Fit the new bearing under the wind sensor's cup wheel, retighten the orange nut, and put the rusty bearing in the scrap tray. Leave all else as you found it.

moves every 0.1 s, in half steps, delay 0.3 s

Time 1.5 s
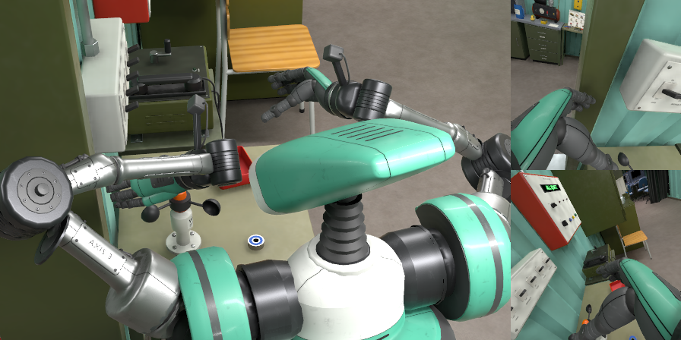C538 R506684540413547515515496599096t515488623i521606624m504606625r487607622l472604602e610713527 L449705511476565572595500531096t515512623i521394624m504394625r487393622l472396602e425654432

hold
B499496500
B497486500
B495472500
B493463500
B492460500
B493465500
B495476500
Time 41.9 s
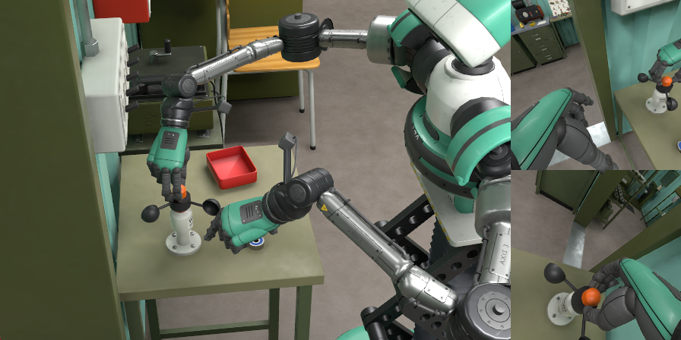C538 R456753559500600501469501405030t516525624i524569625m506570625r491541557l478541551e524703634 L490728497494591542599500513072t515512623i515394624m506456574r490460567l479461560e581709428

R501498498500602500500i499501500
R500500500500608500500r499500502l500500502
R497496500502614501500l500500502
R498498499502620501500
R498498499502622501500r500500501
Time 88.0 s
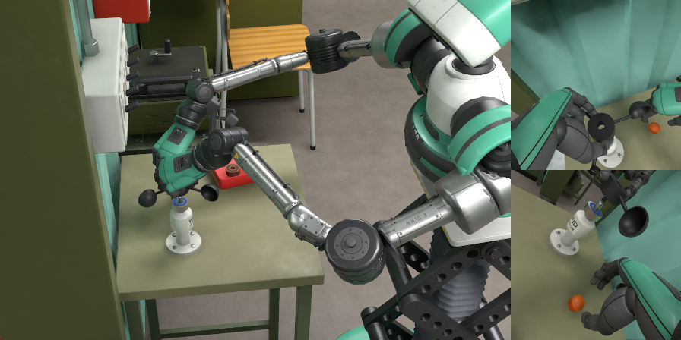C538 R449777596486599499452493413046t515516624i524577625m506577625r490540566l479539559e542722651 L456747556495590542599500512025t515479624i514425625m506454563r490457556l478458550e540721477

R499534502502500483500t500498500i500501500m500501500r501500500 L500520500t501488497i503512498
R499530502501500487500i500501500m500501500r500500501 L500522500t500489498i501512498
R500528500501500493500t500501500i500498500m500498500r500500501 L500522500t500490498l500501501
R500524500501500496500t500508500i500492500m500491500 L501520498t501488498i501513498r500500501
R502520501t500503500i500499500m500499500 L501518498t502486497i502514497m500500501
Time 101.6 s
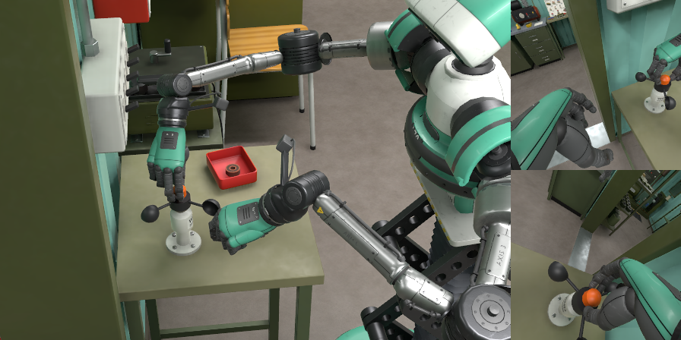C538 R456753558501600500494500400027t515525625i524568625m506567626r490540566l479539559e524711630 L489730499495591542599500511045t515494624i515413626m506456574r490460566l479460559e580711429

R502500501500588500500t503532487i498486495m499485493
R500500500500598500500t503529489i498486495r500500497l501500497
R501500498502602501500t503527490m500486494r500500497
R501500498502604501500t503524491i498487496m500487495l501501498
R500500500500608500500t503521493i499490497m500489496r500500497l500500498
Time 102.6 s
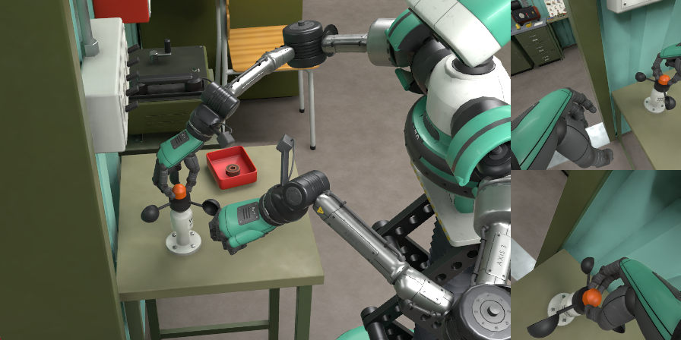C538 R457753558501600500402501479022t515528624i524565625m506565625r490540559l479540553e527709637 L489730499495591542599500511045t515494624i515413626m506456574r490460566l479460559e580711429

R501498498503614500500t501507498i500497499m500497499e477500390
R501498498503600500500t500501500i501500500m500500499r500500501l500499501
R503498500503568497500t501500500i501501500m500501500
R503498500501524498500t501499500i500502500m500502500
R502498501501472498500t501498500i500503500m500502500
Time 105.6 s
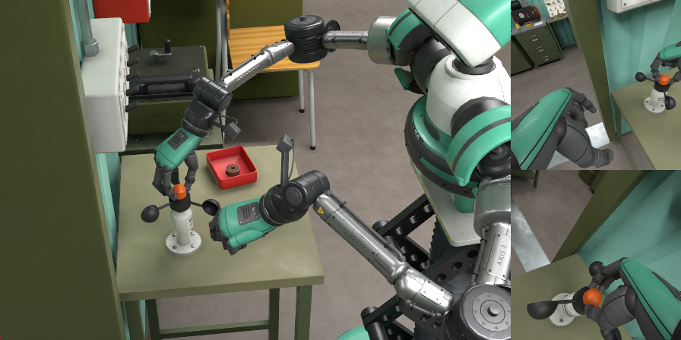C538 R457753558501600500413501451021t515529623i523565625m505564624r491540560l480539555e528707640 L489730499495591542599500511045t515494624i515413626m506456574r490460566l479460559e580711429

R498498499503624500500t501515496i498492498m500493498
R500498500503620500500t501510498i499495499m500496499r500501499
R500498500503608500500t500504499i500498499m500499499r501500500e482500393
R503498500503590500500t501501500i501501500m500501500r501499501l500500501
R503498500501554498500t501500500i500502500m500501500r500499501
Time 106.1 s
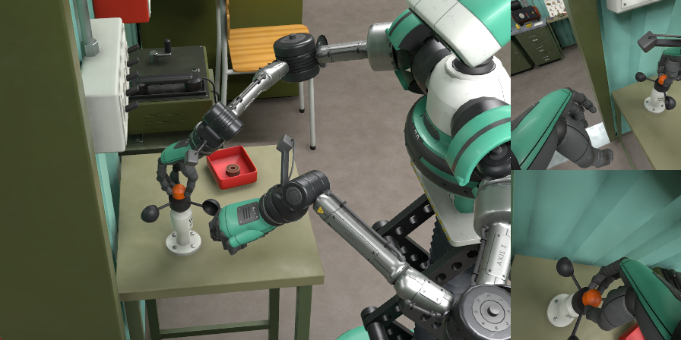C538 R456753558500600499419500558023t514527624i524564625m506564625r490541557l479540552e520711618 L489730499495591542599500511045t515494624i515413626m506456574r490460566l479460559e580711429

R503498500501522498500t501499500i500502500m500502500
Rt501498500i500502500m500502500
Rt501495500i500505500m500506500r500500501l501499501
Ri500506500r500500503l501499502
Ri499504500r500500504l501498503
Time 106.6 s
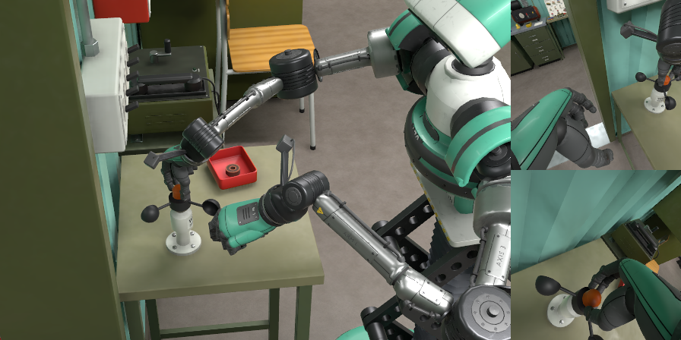C538 R457753558500600500450500586027t514525624i524567625m506567625r491540558l478540553e519711606 L489730499495591542599500511045t515494624i515413626m506456574r490460566l479460559e580711429

R500500500500496500500l500500504
R500500500500488500500r499501504
R500500503498464499500r499501504l500501503
R500500503498426499500r500500502l500500502
R500500503498396499500r500500502e512494604
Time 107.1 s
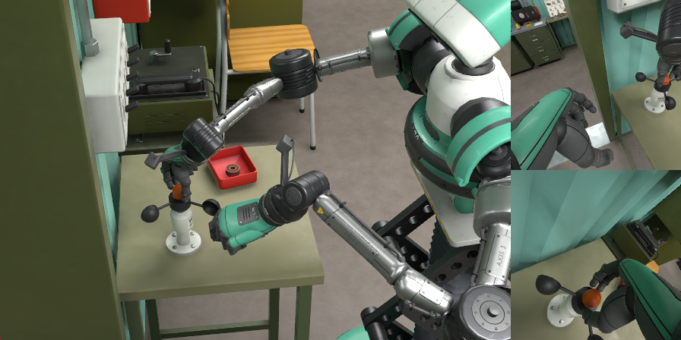C538 R457753558500600501448499585037t515521624i524573625m506573625r491540562l479539557e519710605 L489730499495591542599500511045t515494624i515413626m506456574r490460566l479460559e580711429

R502500501498382499500
R502500501498378499500
R501500498498378499500e531490592
R501500498498382499500
R500498500497388500500
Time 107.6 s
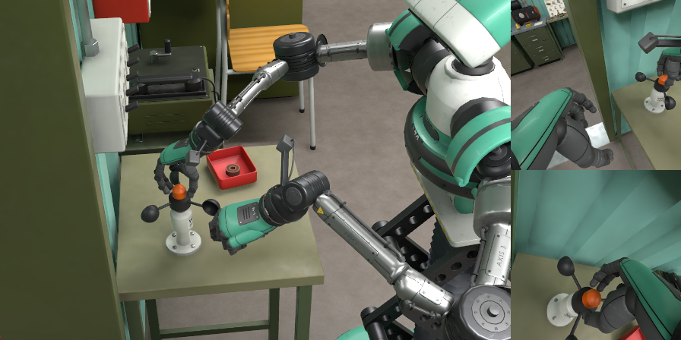C538 R456753558501600501401501517037t515521624i523573625m506573625r490540566l479539559e523710629 L489730499495591542599500511045t515494624i515413626m506456574r490460566l479460559e580711429

R499500502497392500500e515486534
R497498500497396500500
R497496500496398499500t500501500m500499500
R498498499497396497500t500505500i500496500m500495500
R498498499498394499500
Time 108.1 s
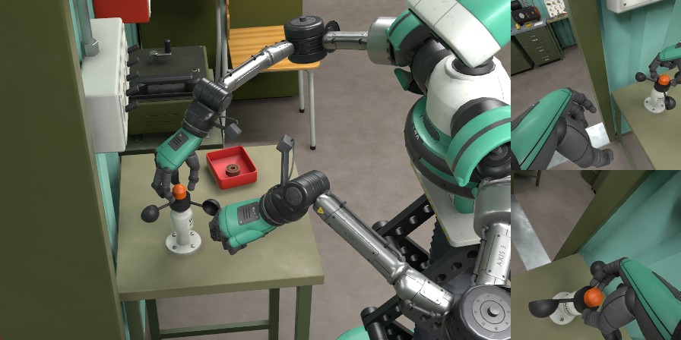C538 R457753558500600502430501429037t515521624i523573625m506573625r490540566l479539559e527707640 L489730499495591542599500511045t515494624i515413626m506456574r490460566l479460559e580711429

R498498499497408500500t500505500i500496500m500495500
R498498499497440500500t500504500i500496500m500496500
R500498500500486500500t500501500i500496500
R500500500502536501500t500510497i500496499m500496498r500500499
R502500501502574501500t502525491i499490497m500489495r500500497l500501498e522494562
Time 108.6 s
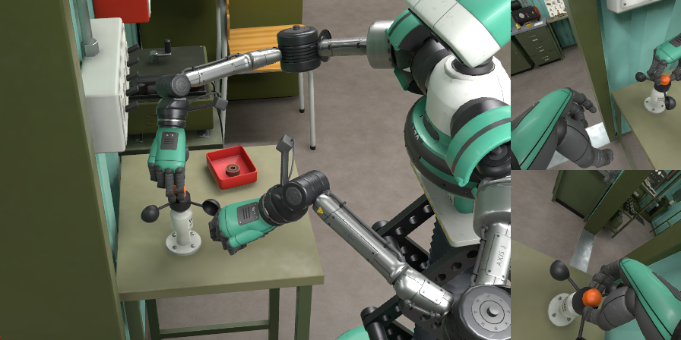C538 R456753558500600500500500400026t516526624i523568625m506566625r490540566l479539559e522709628 L489730499495591542599500511045t515494624i515413626m506456574r490460566l479460559e580711429

R502500501500594500500t504536484i498485494m499484492l501500497
R503498500499598502500t504533486m499485493r500500497l501501497
R501498498500600503500t504533486i497483494m500483493r500500497l501501498
R501498498502600501500t503531487m500484494r500500497l501500498
R501498498500606500500t503529488i498484495m500485494r500500497l500500498
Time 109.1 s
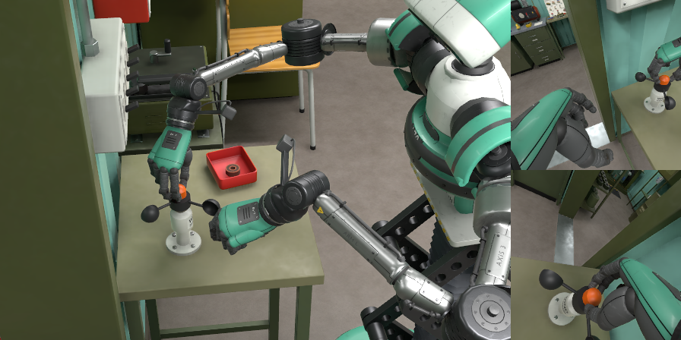C538 R456753559500600501446501416021t516529623i524566625m505564624r490540563l479539557e527707639 L489730499495591542599500511045t515494624i515413626m506456574r490460566l479460559e580711429

R501498498500614500500t502526491i498487497m500488495r500500497l500500498
R500498497502622501500t502522493i498488497m500489496l500500498
R500498497502622501500t501519494i498490497m500491496r500501497l500501498
R498498499502622501500t501517495i499492498m500492497l500501498
R500498500503622500500t501514496i499493498m500494498
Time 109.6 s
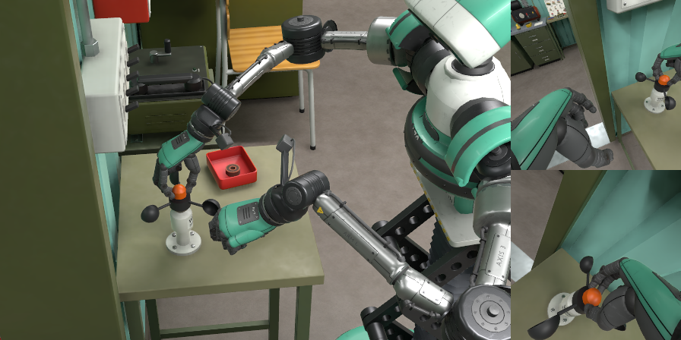C538 R457753558501600500401501483021t516529624i524566625m506564625r490540559l479540554e526706638 L489730499495591542599500511045t515494624i515413626m506456574r490460566l479460559e580711429

R500496500503612500500t501507498i500497499m500497499r500500501l500499500
R500496500503598500500t501500500i500501500m499500500r500499501l500499501e488498399
R500496500503560500500t501500500i500501500m500501500
R503496500503514500500t501500500i500502500m500502500
R502500501501460498500t501499500i500503500m500502500
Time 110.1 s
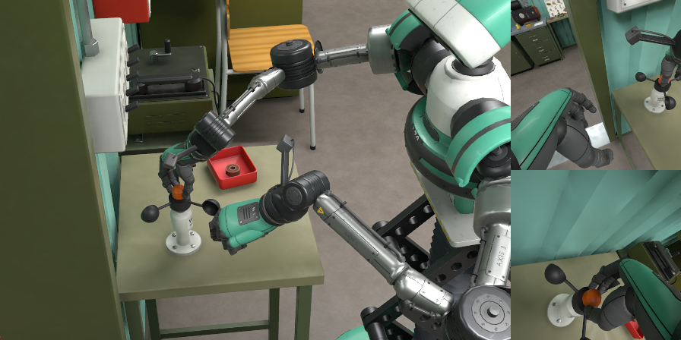C538 R456753558500600499433500574023t515527624i524566625m506565625r491541557l478540552e520710615 L489730499495591542599500511045t515494624i515413626m506456574r490460566l479460559e580711429

R500500503500416497500t501497499i500504500m500503499
R500502503500388497500t500495500i500505500m500506500r500500503l501499502e515492607
R502502501500380497500i500503500m501505500r500499504l501499505
R503500500498378499500
R503500500498380499500r499501504l500500503
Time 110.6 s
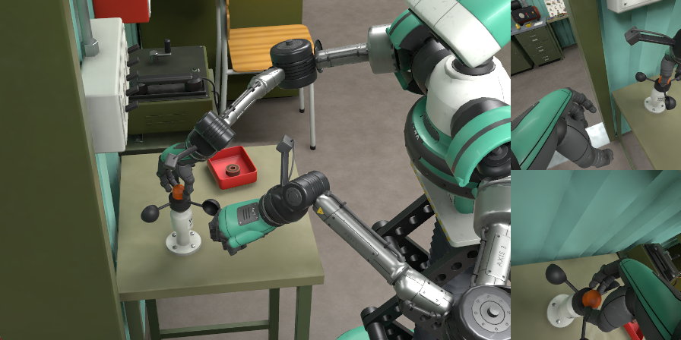C538 R456753558500600500419500559031t516524624i524570625m505569625r491540558l478540553e519709614 L489730498495591542599500511045t515494624i515413626m506456574r490460566l479460559e580711429

R502498501498384499500r499501504l500500503e528490568
R500500500498388499500l500500502e520482547
R497498500496394499500r500500502
R497498500496398499500
R497498500497398497500t500503500i500498500m500498500
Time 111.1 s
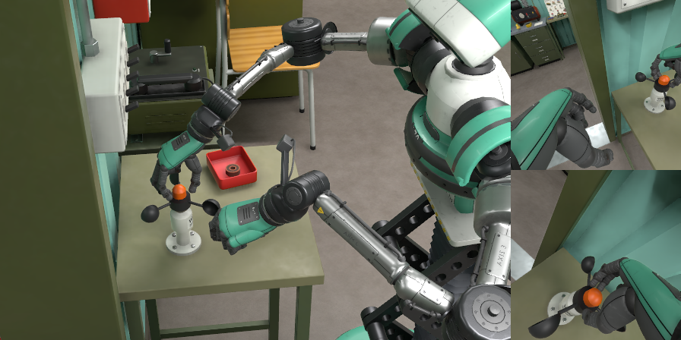C538 R457753558500600502412501453037t515520624i524572625m506573625r490540565l479539559e527706639 L489730499495591542599500511045t515494624i515413626m506456574r490460566l479460559e580711429

R498498499498396499500t500505500i500496500m500495500
R498498499498396499500i500496500
R501498498497418500500t499504500i500496500m500495500
R501498498497448500500t499504500i500496500m500496500
R500500500500498500500t500501500i500501500m500499500e499494502
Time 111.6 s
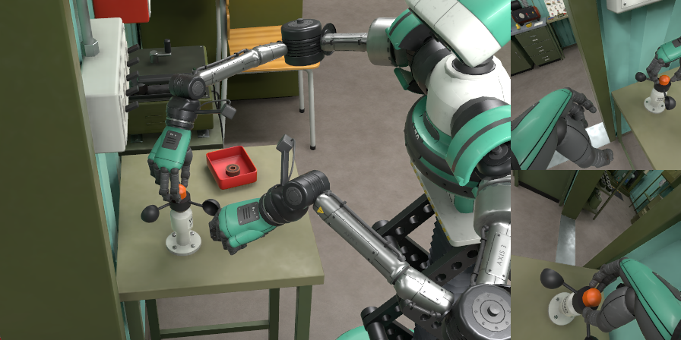C538 R456753558500600501480501402029t516525624i524569625m506569625r490540566l479539559e524708632 L489730499495591542599500511045t515494624i515413626m506456574r490460566l479460559e580711429

R499500502500546500500t501514497i499495499m500495498r500501499l500500499
R502500501502580501500t502529490i498488496m499488495r500500497l501500498
R502500501502594501500t504537484i498482494m499483492l501501497
R501498498502598501500t504533485i498484494r500500497
R501498498499600502500t504532486i498482494m500482492r500500497l501500497
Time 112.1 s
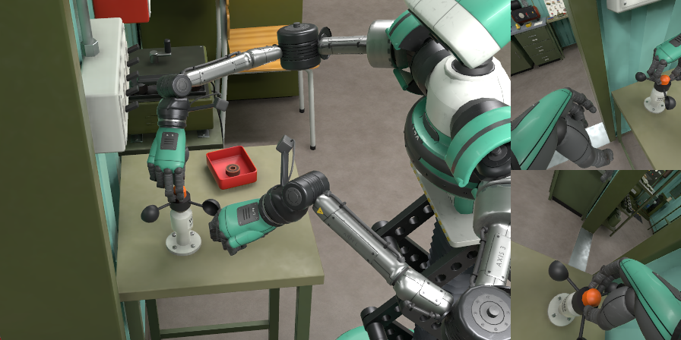C538 R456753558500600501473501404022t515528624i524566625m506566625r490540565l479539558e525707634 L489730499495591542599500511045t515494624i515413626m506456574r490460566l479460559e580711429

R501498498499602502500t504529488i497484495m500484493r500500497l500500498
R501498498500608500500t504526490i497486496m500486495r500500497l500500498
R500498497500616500500t504522493i497489497m499488496r500501497l500500498
R498498499502622501500t504519494i498490497m499490496l500501498
R498498499502624501500t504516496i499492498m499491497r500501498l500501498
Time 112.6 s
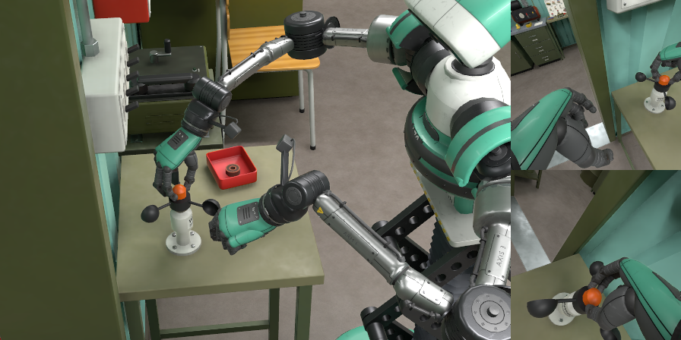C538 R457753558500600500409500458021t514529624i524565625m507565625r490540560l479540554e527705639 L489730499495591542599500511045t515494624i515413626m506456574r490460566l479460559e580711429

R500498500503622500500t503514496i499493498m500493497r500501498
R500498500503620500500t502511497i499495499m500494498e473504388
R500498500503610500500t501505499i500498499m500498499r500500501
R500496500503592500500t500501500i500501500m500501500l500500501
R503498500503558500500t501500500i500502500m500502500 L500500500
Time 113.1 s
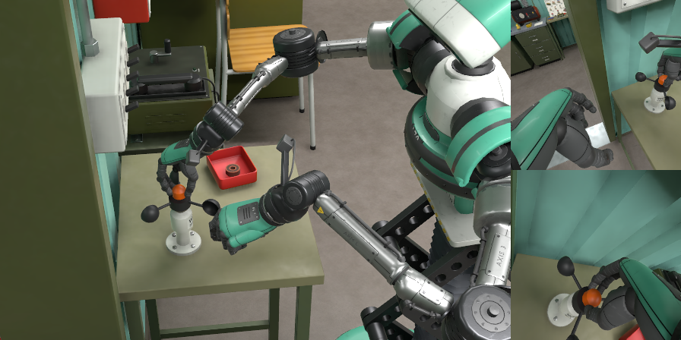C538 R457753558500600499417500556023t515527624i524565625m506565625r490541557l478541552e520708619 L489730499495591542599500511045t515494624i515413626m506456574r490460566l479460559e580711429

R503498500501526498500t501499500i500502500m500502500
Rt501498500i500503500m500502500
Rt500495500i500505500m500504500
Rt500495500m500505500r500499504l501499503
Rl501499504
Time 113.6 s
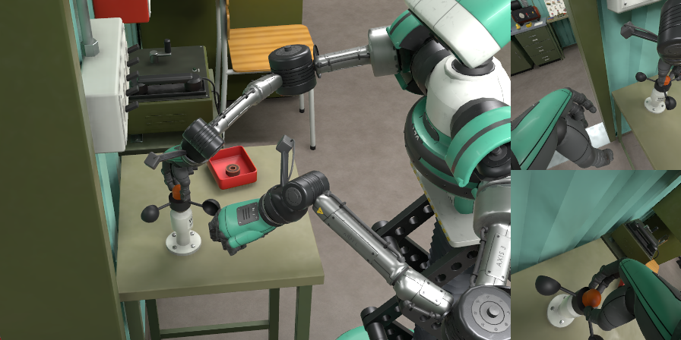C538 R457753558500600500450500587028t515525624i524568625m506568625r490541558l478541553e519708606 L489730499495591542599500511045t515494624i515413626m506456574r490460566l479460559e580711429

R500500500500496500500i500502500l500499503
R500500500500488500500t501500500r500500502l500500502
R500500503500464500500r500500502l500500502
R500500503500426500500e506492575
R500500503500394497500r500500502l500500502
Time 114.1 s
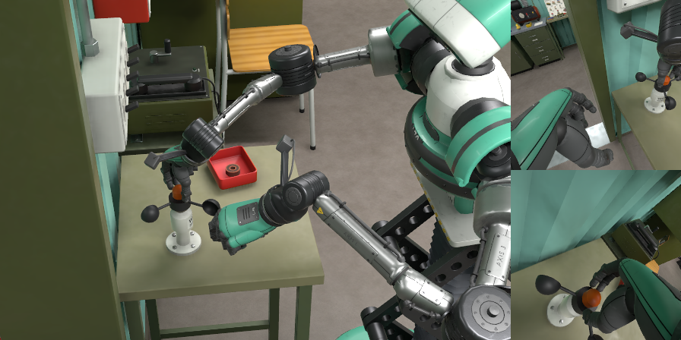C538 R457753558500600500448500586037t514520624i524572625m506573625r490540562l478539556e519708606 L489730499495591542599500511045t515494624i515413626m506456574r490460566l479460559e580711429

R502498501500382497500r500500502
R502502501498378499500e528492604
R500500500497378500500
R500500500498382499500
R500498500498388499500e525490554
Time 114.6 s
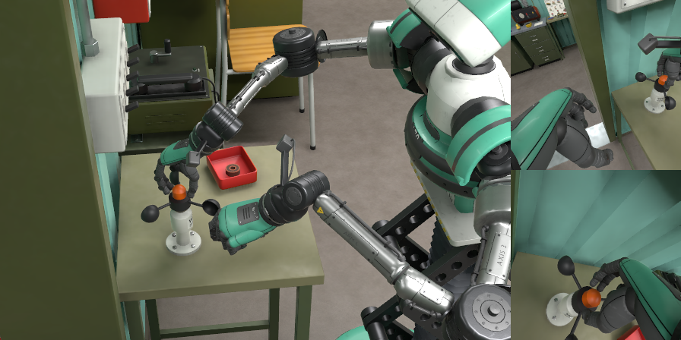C538 R457753558501600501404500528037t515521624i524573625m506573625r490540565l478539559e521707624 L489730499495591542599500511045t515494624i515413626m506456574r490460566l479460559e580711429

R500498500496394499500
R497496500496398499500e504492511
R497498500496402499500t500501500i500501500
R497498500497400500500t500505500i500496500m500495500
R498500499498398499500i500493500
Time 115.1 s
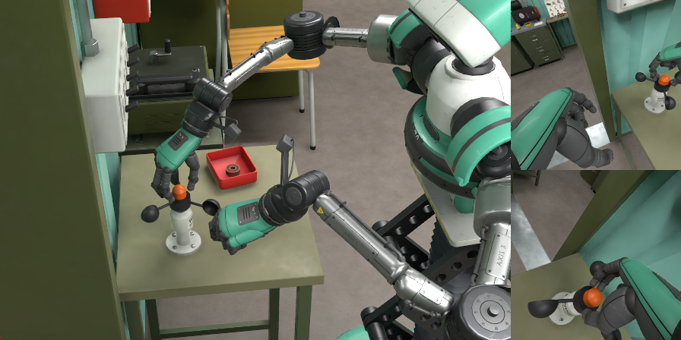C538 R457753558500600501423501436037t515521624i524573625m506573625r490540566l478539559e527705640 L489730499495591542599500511045t515494624i515413626m506456574r490460566l479460559e580711429

R498498499498406499500t500505500i500496500m500495500
R500498497498436499500t500504500i500496500m500495500
R501498498499476502500t500503499i500499500m500498499
R502500501502528501500t501519495i499492498m500492497r500500498l501500499
R500500503502566501500t503533487i498485495m500486493r500500497l501500497e522492557
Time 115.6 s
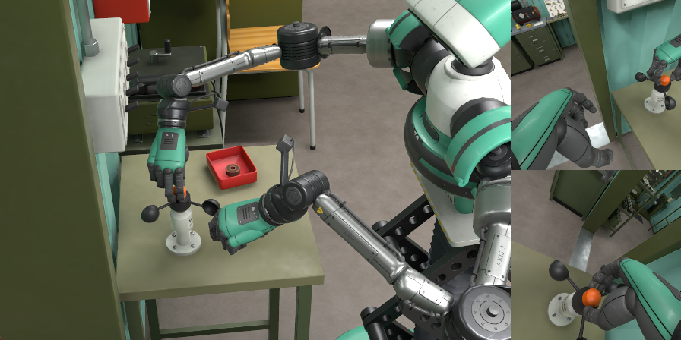C538 R456753558501600500498500400026t516526625i524568625m506566625r490540566l478539559e522707628 L489730499495591542599500511045t515494624i515413626m506456574r490460566l479460559e580711429

R502500501500588500500t504537483i497483494m499484492
R501500498499594502500t504535485i497482494m499483493r500500497l501500497
R501500498500596500500t503532486i497483494r500500497
R501498498500596500500t503529488i498484495m500485494l500500498
R501500498502602501500t502525490i499487496m500488495r500500497l500500498
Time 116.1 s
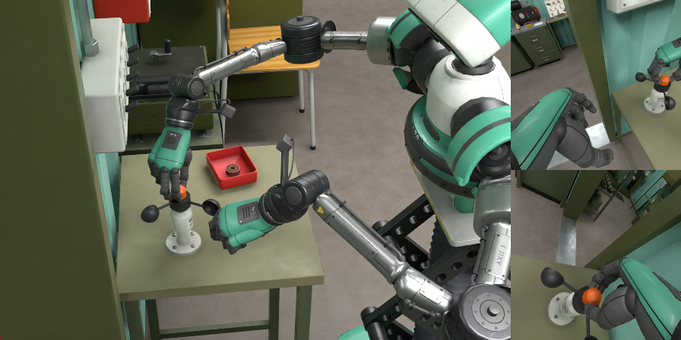C538 R456753559500600501457501410021t516530624i524566625m506565624r491540563l479539556e525706636 L489730499495591542599500511045t515494624i515413626m506456574r490460566l479460559e580711429

R501500498502610501500t502521492i499489497m500490496l500500498
R498498499502618501500t501518494i498490497m500491497r499501497l500501498
R498498499502622501500t501517495i498491498
R500498500502622501500t501516495i498492498m500492497l500501499
R500498500503622500500r500501499l500501499e470506394
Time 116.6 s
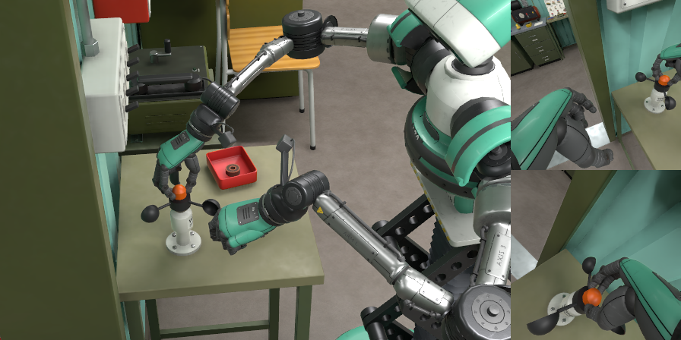C538 R457753558500600500401500486021t515529624i524565625m505565625r490540558l479540553e525704636 L489730499495591542599500511045t515494624i515413626m506456574r490460566l479460559e580711429

R500498500503618500500t501510498i499496499m500496499
R500496500503604500500t500502500i500499500m500499500r500500501l500499500
R502498501503576500500t501500500i500501500m500501500r500499501l500499501
R502498501501532498500t501499500i500502500m500501500
R502498501501484498500i500502500m500502500
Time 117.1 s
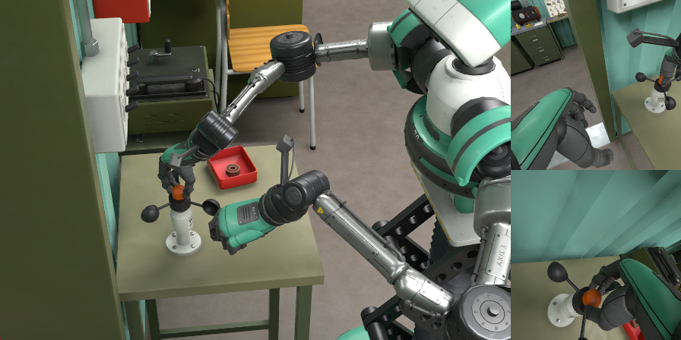C538 R456753558499600499428500570023t515527624i523565625m505565625r490541557l478541551e519706617 L489730499495591542599500511045t515494624i515413626m506456574r490460566l479460559e580711429

R502500501500432497500t501498500i500503500m500503500e504490568
R502500501500398497500t500494500i500506500m500506500r500500502l501500502
R503500503500382497500t500495500i500504500r500500504l500500503
R502500501498378499500m501503500r500499504l500499503e528490604
R502500501498378499500i500501500m501501500r500500505l500500502
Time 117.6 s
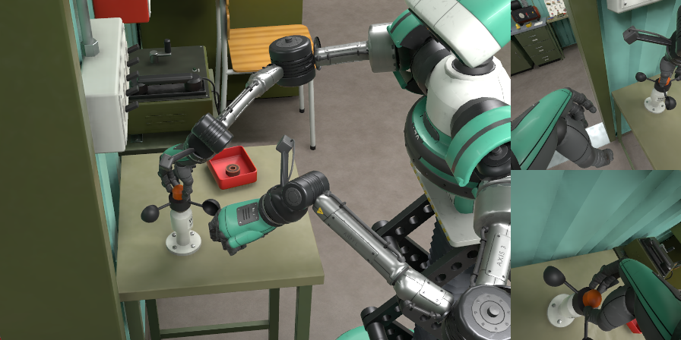C538 R456753558500600500418500558031t515523624i523570625m505569625r490540558l478540553e519706618 L489730499495591542599500511045t515494624i515413626m506456574r490460566l479460559e580711429

R500500500498382499500l500500502
R500500500498388499500r500501503l501500502
R499498502497394500500r500500502e515488534
R499498502496400499500l500500502
R497498500496402499500t500501500l500500502
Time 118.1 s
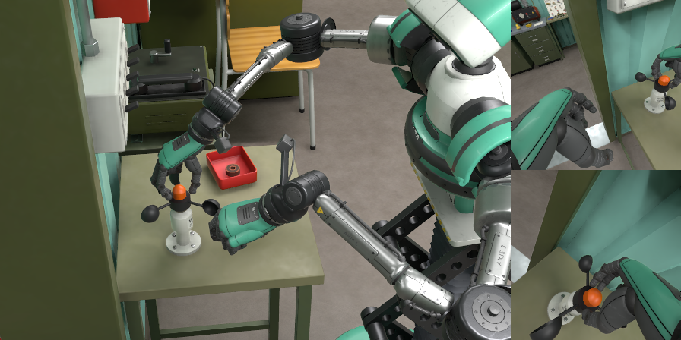C538 R457754558501600501405501469037t515520624i523573625m506572625r490540564l478540557e525704636 L489730499495591542599500511045t515494624i515413626m506456574r490460566l479460559e580711429

R498498499498402499500t500505500i500496500m500495500l500499502
R498498499498398499500
R500498500497402500500t500505500i500496500m500495500
R500500500497428500500t500504500i500496500m500496500
Rt500504500i500496500m500497500
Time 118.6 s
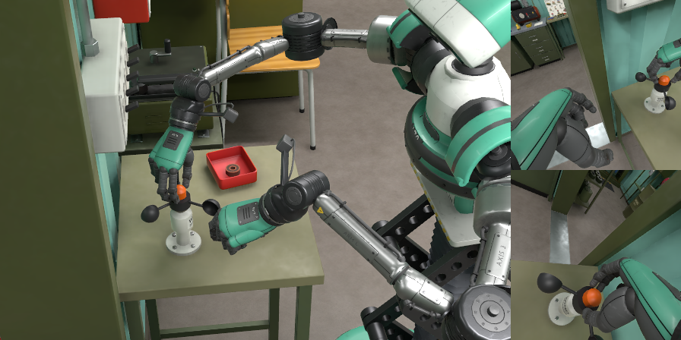C538 R456753558500600501470501405030t515524624i523570625m506569625r490540566l478539560e525705635 L489730499495591542599500511045t515494624i515413626m506456574r490460566l479460559e580711429

R500500500500518500500t500501500i500501500m500499500e504492517
R502500501502560501500t501517495i499494498m500493497r500501498l501501498
R502500501502586501500t503531488i498487496m499487494r500500497
R503500500500594500500t503533486i498484495m499484493r500500497l501500497
R501498498500596500500i498483495m499483493r500500497l500500497
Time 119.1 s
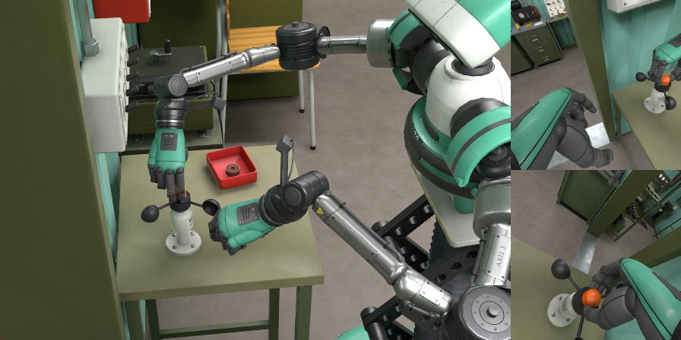C538 R456753558500600501483501401024t515527624i523567625m506565625r490540566l479539559e524705633 L489730499495591542599500511045t515494624i515413626m506456574r490460566l479460559e580711429

R501498498499596502500t503530488r500500497
R501498498500598503500t503528489i498485495m500485494r500500497l500500498
R501498498502606501500t502525491i499488496m500488495r500500497l501501498
R501498498502612501500t502519494i499491497m500490496l501501498
R500498497502618501500t501517495i499492498m500491497r500501497l500501498
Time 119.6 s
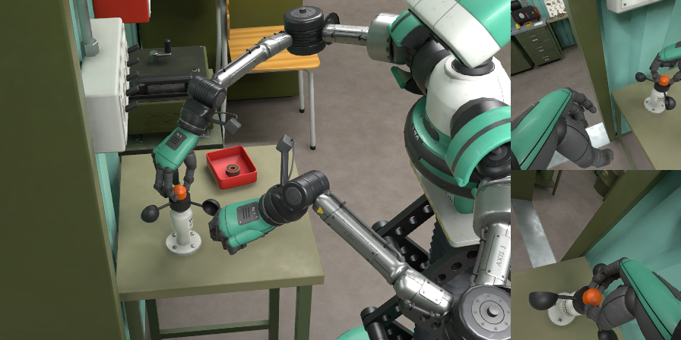C538 R456754558500600500421500438021t515529624i523566625m506564625r490540561l479540556e527702641 L489730499495591542599500511045t515494624i515413626m506456574r490460566l479460559e580711429

R498498499502620501500t501515496m500492497l500500498
R498498499503622500500t501514496i499493498l500500498
R500496500504620501500t501511497i499495499m500494498l500501499e474504390
R500496500504608501500t501504499i500499500m500498500l500500501
R500496500503588500500t501500500i500501500m500501500r500500501
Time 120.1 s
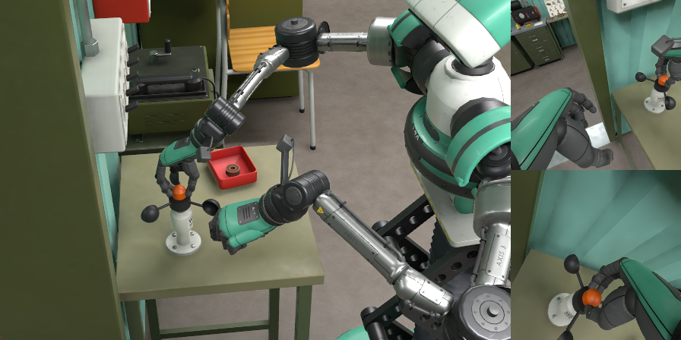C538 R457754558500600499405501531022t515528624i524566625m507565625r491541557l479540552e522704629 L489730499495591542599500511045t515494624i515413626m506456574r490460566l479460559e580711429

R502498501501554498500t501500500i500502500m500501500
Rt501499500i500502500m500502500
R502498501t501499500i500503500m500502500
Rt500495500i500506500m500506500r500500501l500500501
Rt500494499i500505500r500498503l500500503
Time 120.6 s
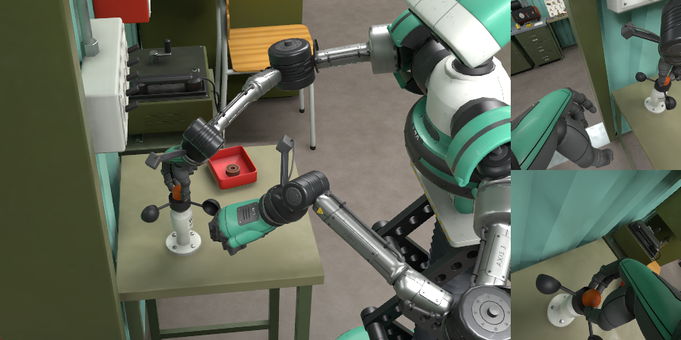C538 R457753558500600500449500586026t515526624i524567625m507567626r491541558l479540553e518705607 L489730498495591542599500511045t515494624i515413626m506456574r490460566l479460559e580711429

Rt500496500i500502500r500499506
R501500498500496500500t500499500l500500503
R500500500500488500500
R500500500500464500500r499500502l500500502
R499500502500426500500r499500502l501499503e505490573
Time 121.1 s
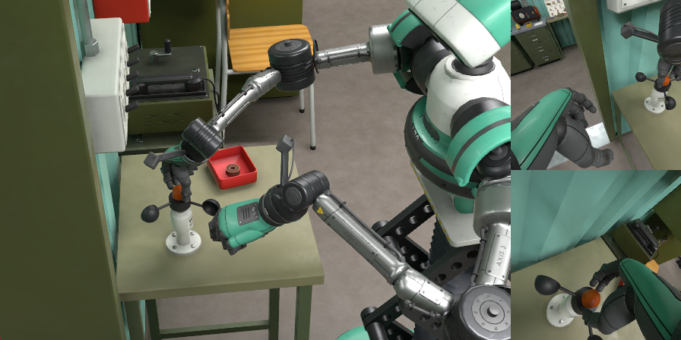C538 R457753558500600500449500586038t515520624i524573625m507572626r491539562l478540556e518705607 L489730499495591542599500511045t515494624i515413626m506456574r490460566l479460559e580711429

R500500503500396500500
R502500504498382499500l500499501
R502500501498380499500e531490604
R501500498498378499500
R501498498498382499500
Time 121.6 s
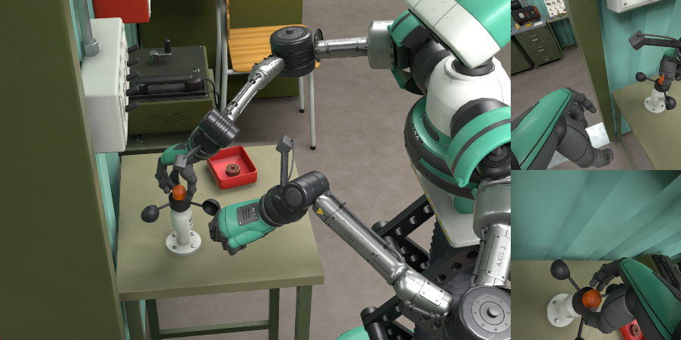C538 R456754558500600501407500537037t515520624i524572625m507573626r490540566l479539559e520704624 L489730499495591542599500511045t515494624i515413626m506456574r490460566l479460559e580711429

R500498500498390499500e523492552
R497498500496396499500
R497496500496400499500
R497498500496402499500e498506493
R497496500497402500500t500505500i500496500m500494499
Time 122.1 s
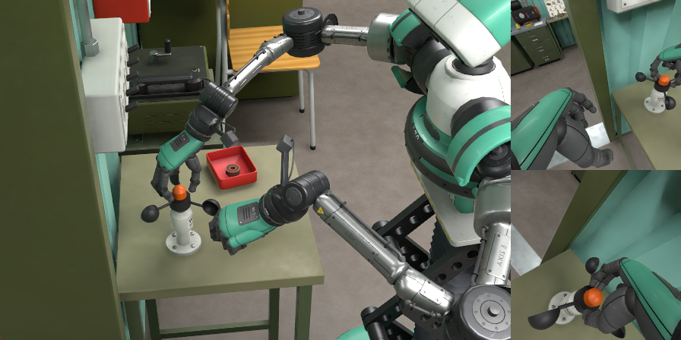C538 R457754558501600502417502444037t515520624i524572625m507573626r490540566l478539559e526702640 L489730499495591542599500511045t515494624i515413626m506456574r490460566l479460559e580711429

R497498500497398500500
R500498497497404500500t500505500i500496500m500494500
R500498497498432499500t500504500i500496500m500496500
R501500498500472500500t500504500i500496500
R502500501500524500500t501510497i499496499m499496498r500501499
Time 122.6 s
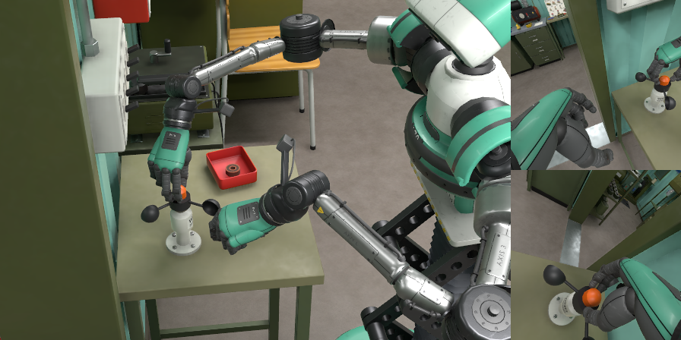C538 R456753558500600501480501402029t515524624i524569625m507568625r490540566l478539559e524704635 L489730499495591542599500511045t515494624i515413626m506456574r490460566l479460559e580711429

R500500503502564501500t502526491i498490497m499489495r500501498l501500498e521490555
R502500501502586501500t504536485i498485494m499484492r500500497
R502500501502594501500t504534486r500500497l501501497
R503500500499594502500i498483494m499483493r500500497
R501498498499594502500t504532487i497484495r500500497l501501498
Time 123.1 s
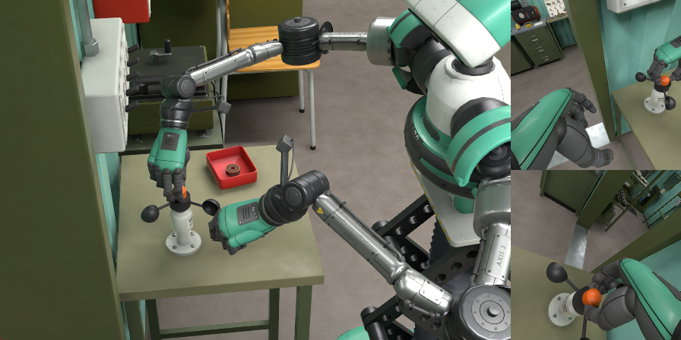C538 R456754558500600501473501404022t515528624i524566625m506565625r490540565l479539558e524705633 L489730499495591542599500511045t515494624i515413626m506456574r490460566l479460559e580711429

R501498498502596501500t503529489i497485495m500485494r500500497l500500498
R501498498502604501500t503525491i497487496m501488495l500500498
R501498498502610501500t503520494i498490498m501490497r500501497l500500498
R501498498502616501500t502518495i498492498m500491497l500501498
R500498500502620501500t502516496m499492497r500501498l500501498
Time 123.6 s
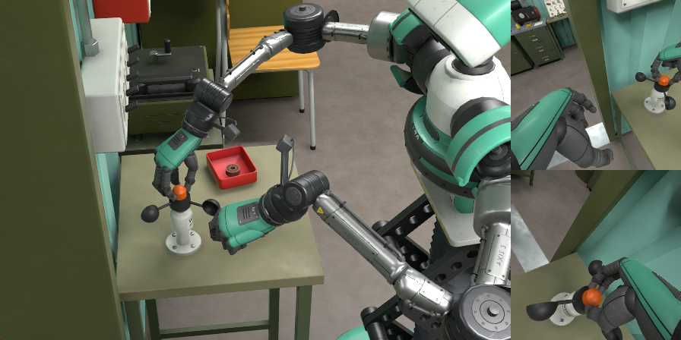C538 R456754558501600500408501462021t515528624i524565625m506564625r490540560l479540554e526701639 L489730499495591542599500511045t515494624i515413626m506456574r490460566l479460559e580711429

R500498500503622500500t501514496i499493498m499493497r500501498l500501498e468506397
R500498500503620500500t501510498i500495499m500495498r500501499
R500498500504608501500t500504499i500499500m501499500r500500501l500500501
R500498500504588501500t500501500i500501500m501501500
R502498501503546500500t501500500i500502500m500501500
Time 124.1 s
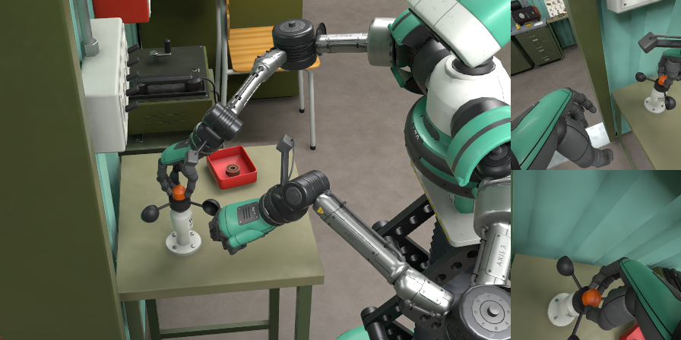C538 R457754558500600499419501558023t515527624i524565625m506565625r490542557l478541551e519703619 L489730499495591542599500511045t515494624i515413626m506456574r490460566l479460559e580711429

R502498501501500498500t501499500i500502500m500502500
R500498503501444498500t501498500i500503500m500502500e502490552
R499500502501404498500t501495500i500506500m500506500r500499501l500499501
R502500501498384499500i500504500r500500502e518484609
R503500500498380499500r500500502l501498503
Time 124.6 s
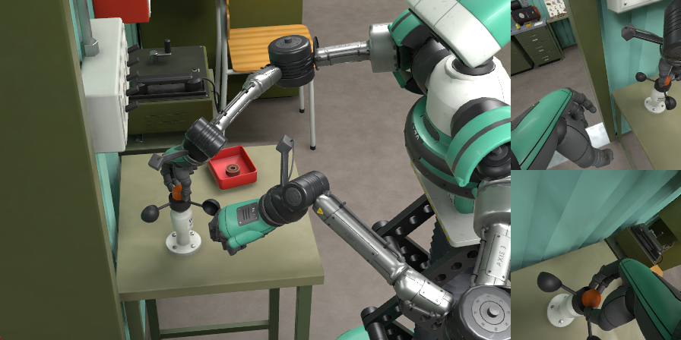C538 R457754558500600500441500581028t514525625i524568625m506567625r490541558l478541553e518704609 L489730498495591542599500511045t515494624i515413626m506456574r490460566l479460559e580711429

R503500500498378499500t500499500r500501504l501498503
R502500501498380499500r500500504l501498503
R500500500498386499500l500500502e527492561
R500500500498394499500i500501500r500500502l501500502e517484539
R499498502497400500500r500500502
